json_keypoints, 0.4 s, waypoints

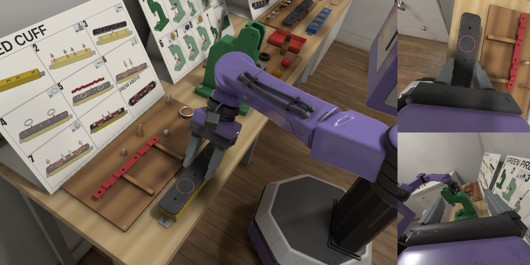R 563 -83 276, 2 100 -7, 98 -3 -22, 94. L 425 464 54, 6 47 -88, 99 -13 0, 45. Camera 303 858 574, 23 -67 -71, -91 -41 10
{"right": {"points": [560.9, -203.2, 284.2, 507.5, -81.6, 288.0, 618.7, -85.3, 263.5]}, "left": {"points": [417.5, 407.2, 159.5, 457.0, 459.7, 53.9, 392.1, 468.3, 54.1]}}

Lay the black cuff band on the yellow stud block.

{"right": {"points": [560.8, -203.4, 284.3, 507.3, -81.8, 288.2, 618.5, -85.6, 263.6]}, "left": {"points": [416.9, 407.1, 153.7, 451.4, 460.3, 48.1, 396.4, 467.5, 48.3]}}
